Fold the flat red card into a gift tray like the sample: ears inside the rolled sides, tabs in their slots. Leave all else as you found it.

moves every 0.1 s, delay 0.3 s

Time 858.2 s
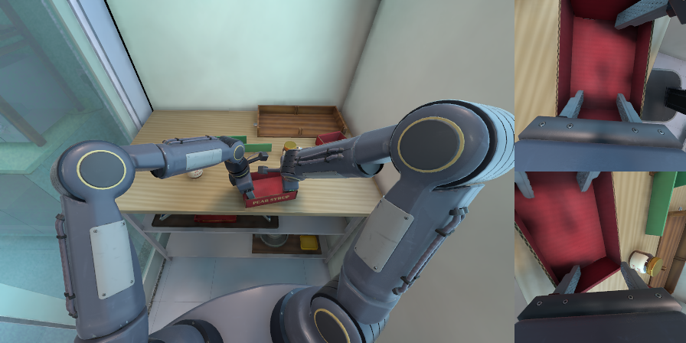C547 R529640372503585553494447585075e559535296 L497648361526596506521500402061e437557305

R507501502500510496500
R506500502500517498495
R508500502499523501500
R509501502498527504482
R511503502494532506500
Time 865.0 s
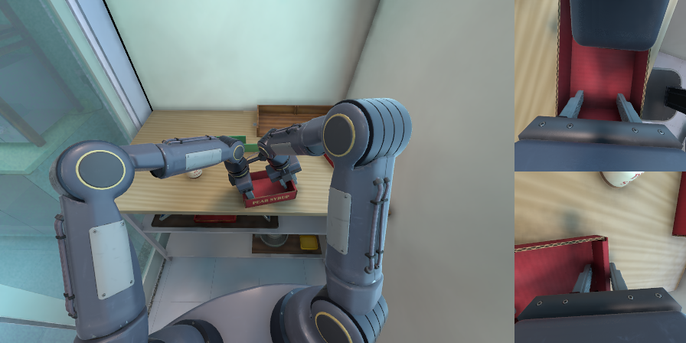C547 R534646369535593508591464520032e541542310 L496648361525597505521500402061e436557304

R498490499497500514500
R500482499497500512500
R504473500497500511500
R508477501498500508500
R511487502499500505500
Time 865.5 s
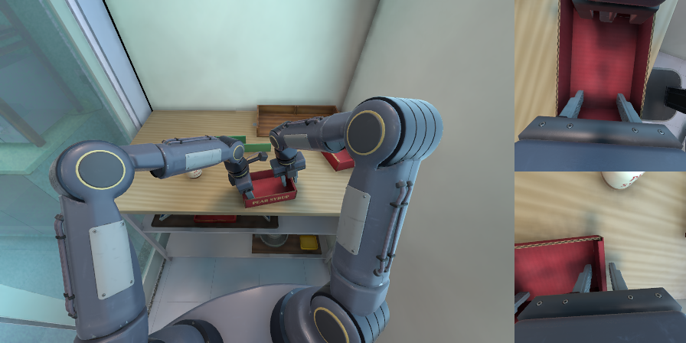C547 R533643369517598504596483521032e550541308 L496648360525597505521500402061e436557304

R510499502499500503500
R506507501
R501512500
R500512499
R500513500
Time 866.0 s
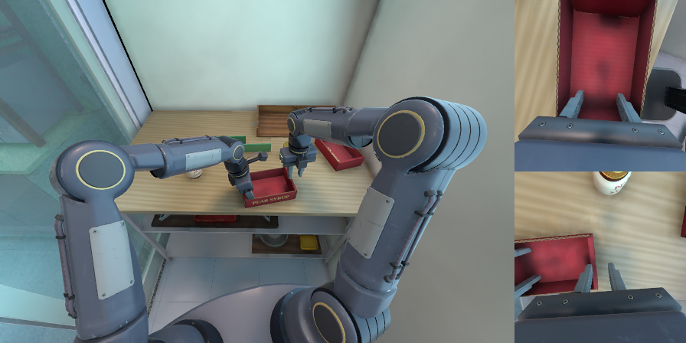C547 R537635369504600501598496522029e557539304 L496649361525597505521500402061e436557304

R500515500
R500516500
hold
hold
R499507499500500498503 L500502499
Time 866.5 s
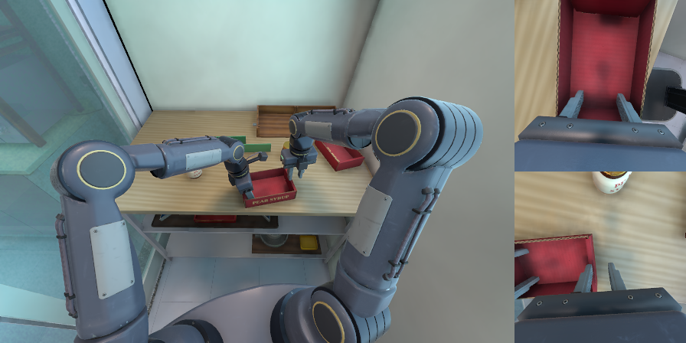C547 R537637370502600501598498522029e557540306 L496649361525597506521500402061e436557305

R498498499500500498511 L501489499500500501504
R499486499 L501470499
R500474499501500499529 L501453498501500500511
R508468500 L496451497
R515471502500500499535 L490457496500500500521
R524473505 L478462494
